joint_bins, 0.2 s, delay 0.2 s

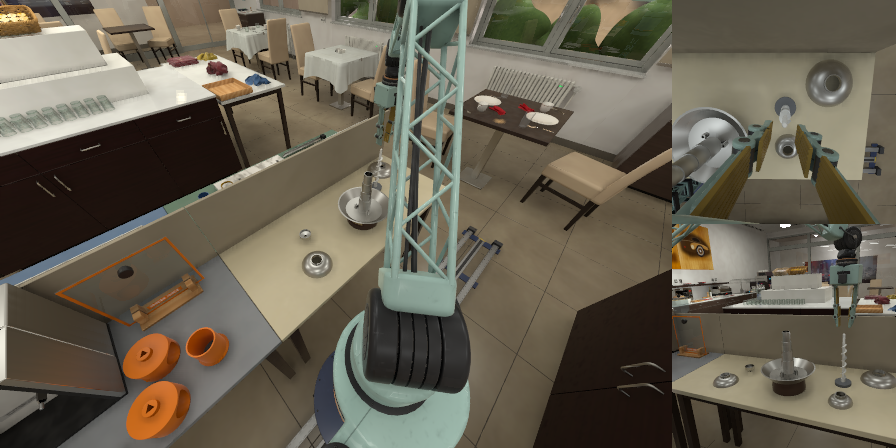R joints 50 49 72 0 60 -43, 629 -726 1074, -1 1 -100, -13 -99 -1, 40. Torso joints 202. Camera 37 156 1628, 48 -45 -76, -69 -73 0

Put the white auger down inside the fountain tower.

128 128 128 128 128 128 57 128
